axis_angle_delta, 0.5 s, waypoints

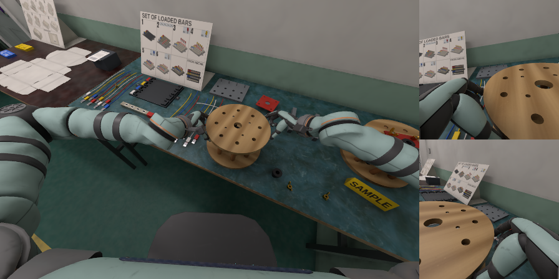R 462 -176 102, 4 59 -81, 100 4 8, 52, tips 16 -7 103, 13 79 106, 5 37 63. L 450 25 106, 12 -57 -81, -99 -8 -8, 57, tips 14 7 102, 13 -89 104, 5 -37 63. Base. Head 3 49. Camera 139 3 499, 55 3 -83, 5 -100 -1

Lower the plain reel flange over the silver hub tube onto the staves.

right position: -0.1 0.1 -0.8; rotation: 0.11 -0.04 0.99 0.1; gripper: 5.1; thumb: 0.3 0.1 0.0; index: 0.2 -0.3 0.1; middle: 0.0 0.0 0.0
left position: 0.1 0.0 -0.9; rotation: -0.66 -0.10 0.74 0.4; gripper: 5.5; thumb: 0.3 -0.1 0.1; index: 0.1 0.1 0.1; middle: 0.0 0.0 0.0
base: 0.0 0.0 0.0
